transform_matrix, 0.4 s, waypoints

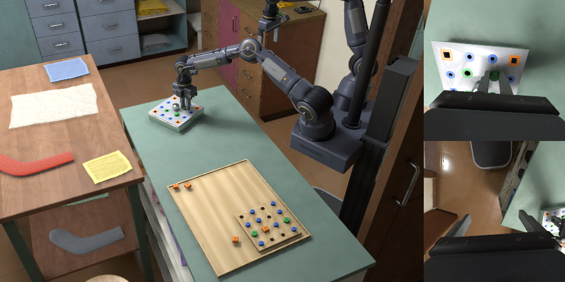R 446 -1 309, 0 0 -100, 0 100 0, 110. L 634 362 55, 0 0 -100, -100 -10 0, 20. Base. Camera -536 1451 1157, 52 -57 -64, -74 -67 -1
right matrix: -1.000 0.000 -0.002 0.446 0.000 1.000 -0.001 -0.001 0.002 -0.001 -1.000 0.309; gripper: 0.110
left matrix: 0.097 -0.995 -0.001 0.634 -0.995 -0.097 -0.001 0.362 0.001 0.001 -1.000 0.055; gripper: 0.020
base: 0.000 0.000 0.000

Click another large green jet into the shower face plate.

right matrix: -1.000 0.000 -0.001 0.445 0.000 1.000 -0.001 -0.001 0.001 -0.001 -1.000 0.309
left matrix: 0.098 -0.995 -0.003 0.634 -0.995 -0.098 -0.002 0.362 0.001 0.003 -1.000 0.057; gripper: 0.031
